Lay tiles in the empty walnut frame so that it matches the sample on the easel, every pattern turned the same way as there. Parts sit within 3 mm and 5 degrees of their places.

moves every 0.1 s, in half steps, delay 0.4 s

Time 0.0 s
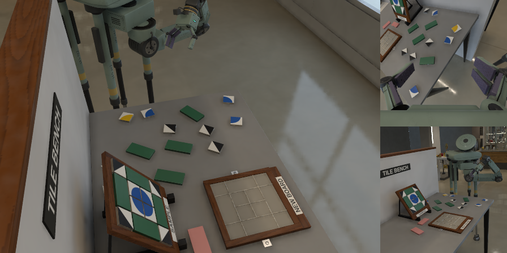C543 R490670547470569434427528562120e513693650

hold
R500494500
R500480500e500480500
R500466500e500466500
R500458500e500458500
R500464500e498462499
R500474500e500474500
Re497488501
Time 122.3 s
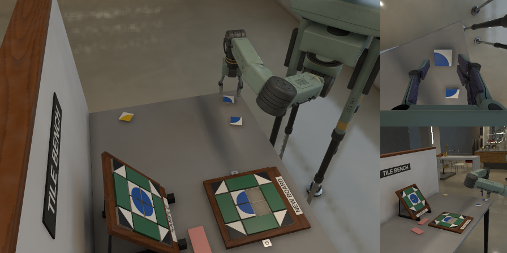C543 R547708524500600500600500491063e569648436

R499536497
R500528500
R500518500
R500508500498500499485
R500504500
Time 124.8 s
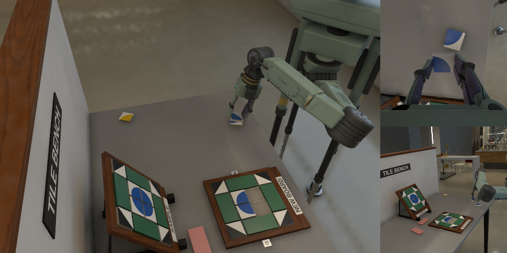C543 R550701472476597491596525511047e627660411

R511500393494488498500
R509502393500490489500
R510502395507494481500
R510506395513498477500e511472506
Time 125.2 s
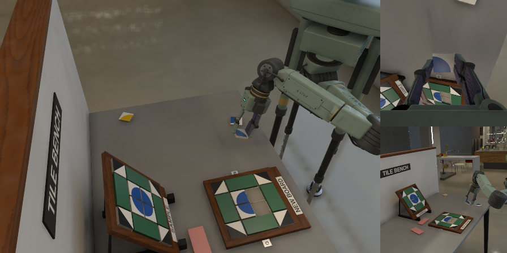C543 R552700448471594480593532516047e645665412

R511508393517500476500e499470504
R511508393521498478500e487468502
R509514399519498481500e477468500
R506518417514498486500e475482498
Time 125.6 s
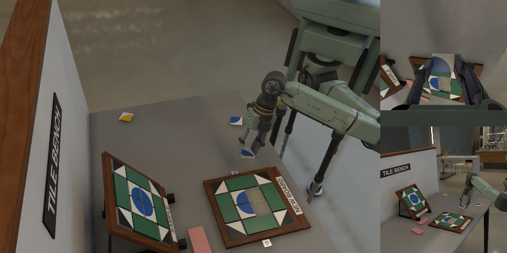C543 R554700425482597482595522523047e650664414

R502520446509498493500
R501522473
R499522491501500498500
R498512499
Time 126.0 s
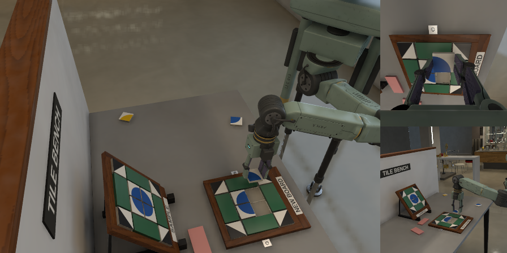C543 R557703402497600497597503525047e646659414

R499506502
hold
hold
hold
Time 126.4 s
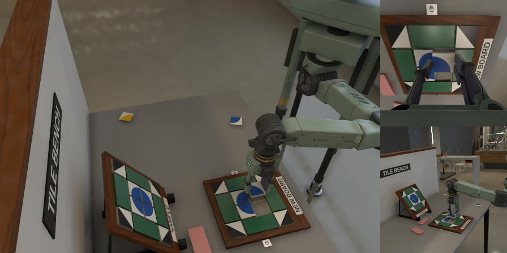C543 R557707396500600500597500526047e644661413

R499510502
R499520502
R500520500
R500514500
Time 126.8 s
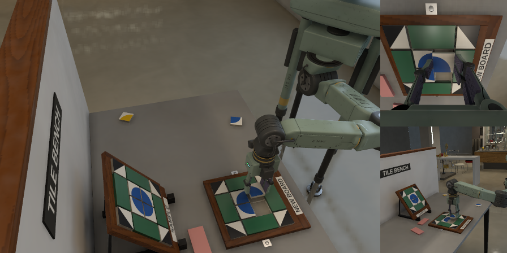C543 R557708396500600500597500526047e645661413

R500510500
R500506500
hold
hold
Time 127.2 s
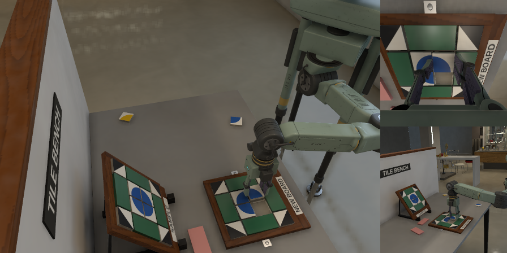C543 R557712397500600500597500526047e645663413

R500502500500500500510
R500502500500500500508
hold
hold
R500500500
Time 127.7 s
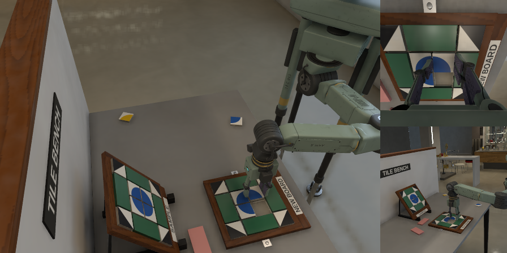C543 R557712397500600500597500526047e645663413

hold
hold
R500490500
R501478504499500502508
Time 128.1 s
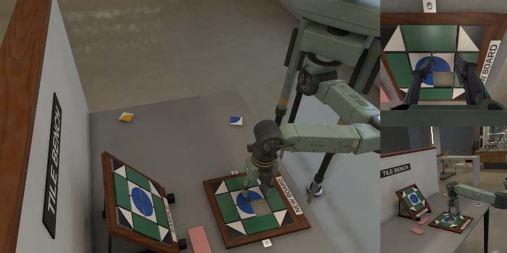C543 R557713397500600500597500526056e645663413

R500466519494504504500
R497462539489508507500
R493466568483508511500
R493472591479506516500
R491478601479504522500
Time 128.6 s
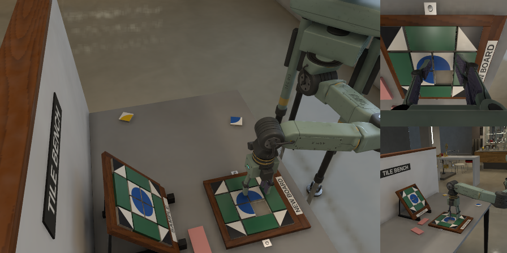C543 R557708398498600498597502525061e646661413

R491484601481504523500
R490490605484508522500
R491492603489512517500
R493496604497516508500
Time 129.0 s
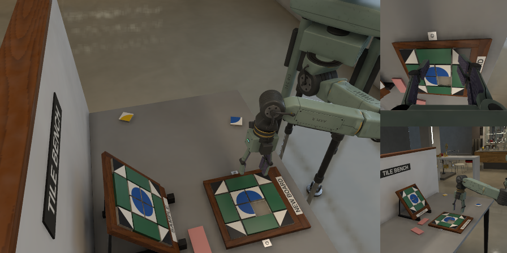C543 R555702416486598483597517519064e652657416

R494498606507518498500
R492500605517514487500
R494502606523508478500
R494504606524504475500
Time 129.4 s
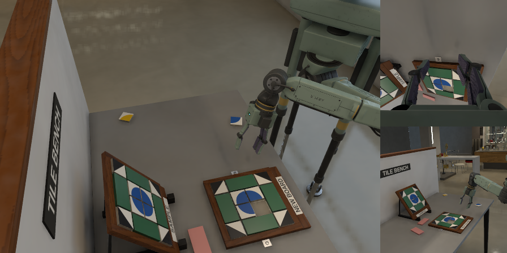C543 R554700440473593476595530509064e652654417

R494506606520506473500
R493510608515514476500
R493514602511520481500
R496520582507520487500
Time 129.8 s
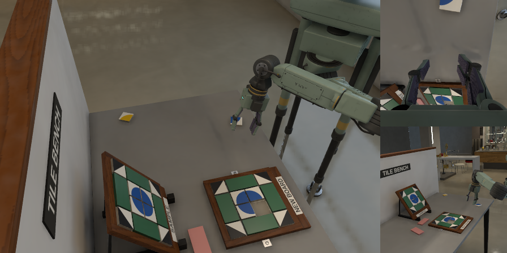C543 R553700463484598491599516505064e635648415

R496526558503516492500
R497524531503510497500
R499520510
R500514500
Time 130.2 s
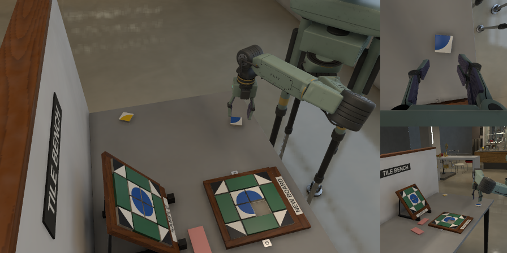C543 R552703484499600499600501494064e613644417

hold
R498502499
hold
R500500500
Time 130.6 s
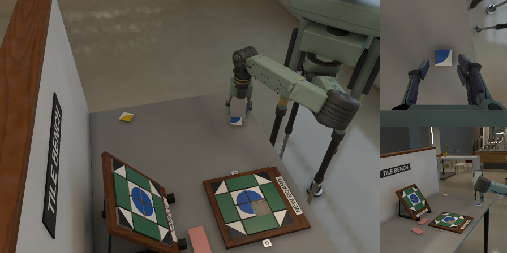C543 R552708488500600500599500489064e608645417

hold
R500502500498500499493
R498518499
R498534499
R500536500
R500530500
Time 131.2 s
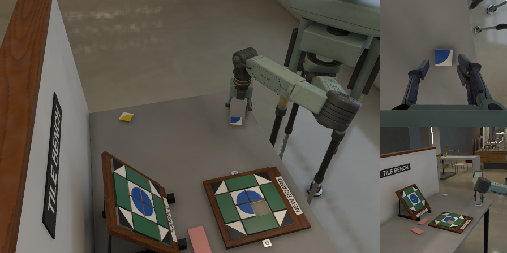C543 R552708488500600500599500489064e608645417

R500518500
R500508500500500500485
R500502500
R500502500
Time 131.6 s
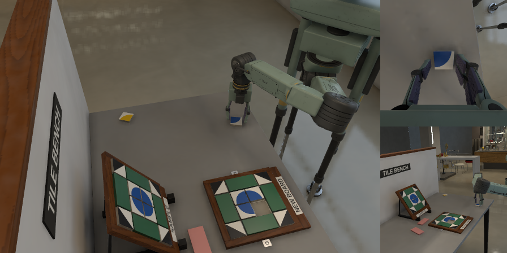C543 R551715488500600500599500489057e606647417

hold
hold
hold
R500502500500500500493
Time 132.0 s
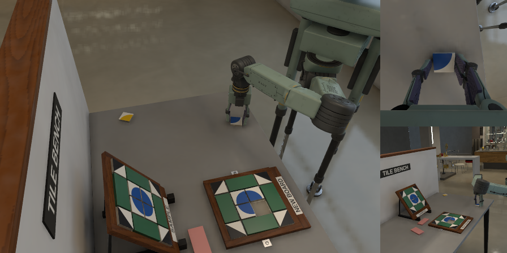C543 R551717488500600500599500489048e606648417

R500502500500500500504
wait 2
R500492500
R501482496502498501500
R502466484501492503500
R502456465498488506500
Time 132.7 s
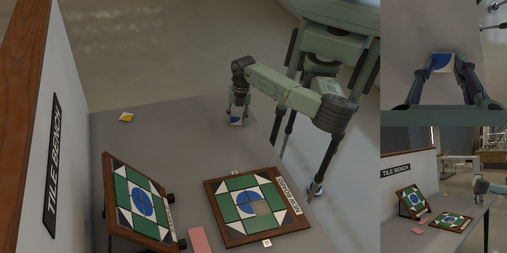C543 R551717488500600499599500489047e606648417

R504456436497484509500
R508462412495482513500
R509470397489488519500
R508476395483494524500
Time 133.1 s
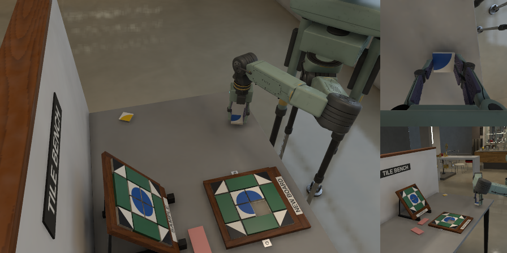C543 R551710484498600499600502494047e612646416

R507482392479496524500
R507486390477496524500
R509488391479490518500
R509490391483484511500
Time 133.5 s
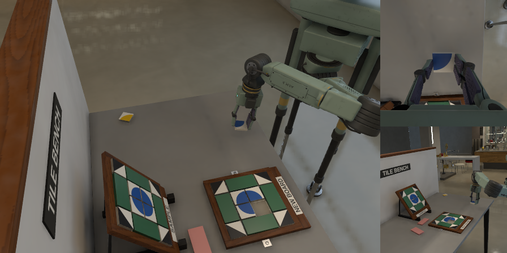C543 R553703463484598492599516503047e636649415

R509494393490482505500e541518510
R509496391498480499500
R509498391506484489500
R511502393512490483500
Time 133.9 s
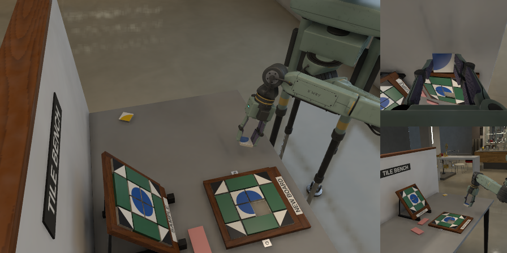C543 R555700439472593477595530507047e654654417

R511504393518494481500
R510506395520496480500
R509510397522498480500
R510514402521498482500
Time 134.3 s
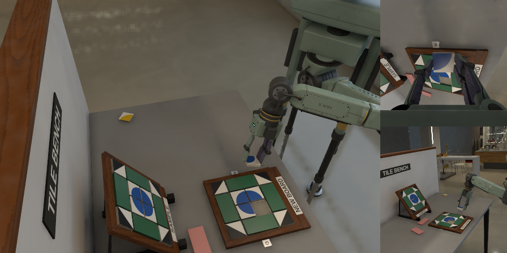C543 R557700415481596478595523519047e657656418

R507520420515496486500
R502524446510494491500
R499524472
R498520493
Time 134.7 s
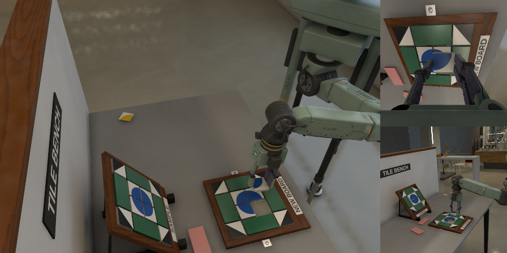C543 R560702392496600495597505523047e649658415

R500514500
hold
R497502501
hold
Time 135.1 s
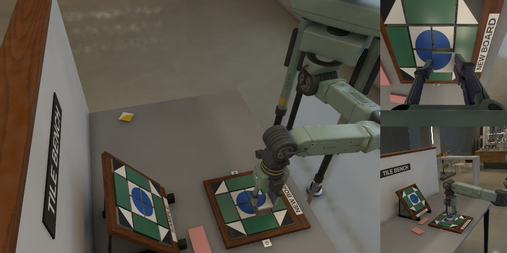C543 R561707384500600500597500526047e645660413

hold
hold
R498510499
R498520499502498501500
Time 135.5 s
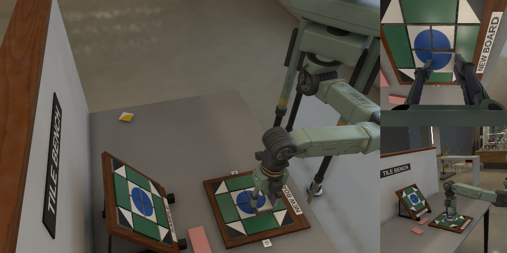C543 R560708384500600499597500526047e645660413

R498520499
R500516500
R499510502
R500506500
hold
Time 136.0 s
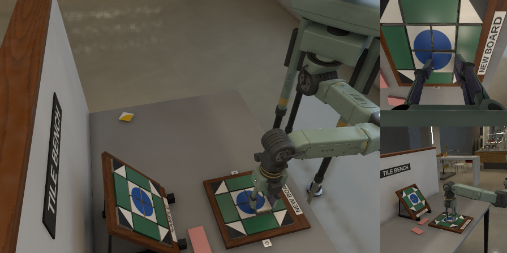C543 R560710384500600500596500527047e645662413

hold
hold
R500500500500500500510
R500500500500500500508
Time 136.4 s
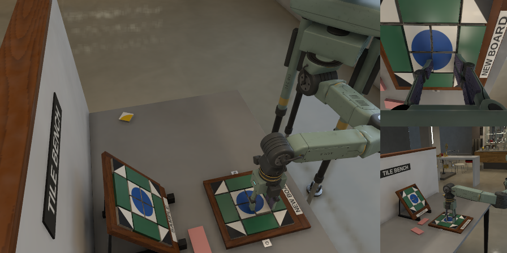C543 R560712384500600500596500527047e645663413

hold
hold
hold
hold
R500490500
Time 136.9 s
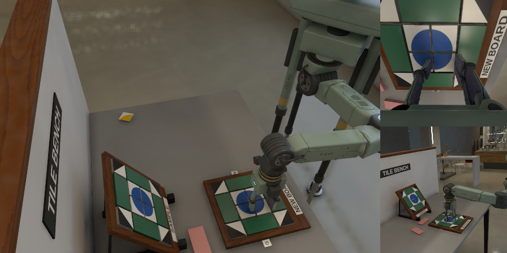C543 R560712384500600500596500527056e645663413

R500476500498500499515
R499462502492500504500
R501452503487500508529
R505440504479500512500
R506434508476500515532
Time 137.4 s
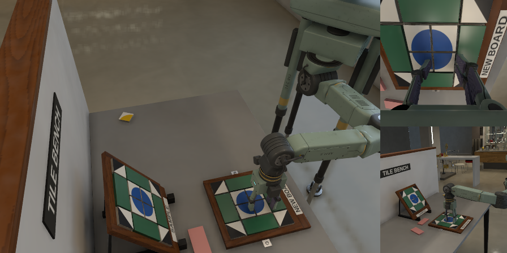C543 R560711384500600500596500527056e645661413

R506434513473500516500
R509436516473500516530
R514434526473500516500e549484524
R519434535476500513500e546484525
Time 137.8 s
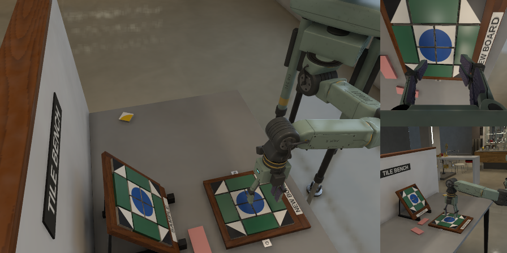C543 R561699385493599487596510526081e652655416

R521444535487500508500e534478523
R518456532
R512474521
R508488513
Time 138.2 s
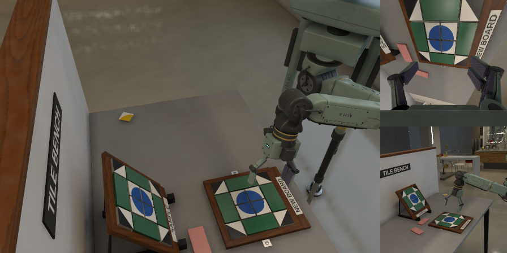C543 R563685390481593467594527522115e663650422

hold
hold
hold
hold
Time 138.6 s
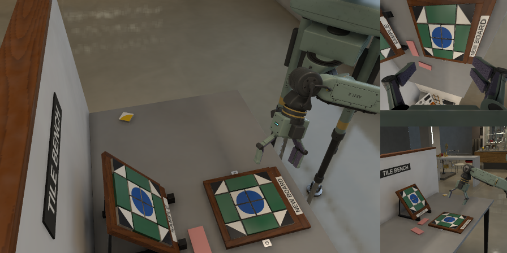C543 R567676396479591463593530521115e666647424

hold
hold
hold
hold
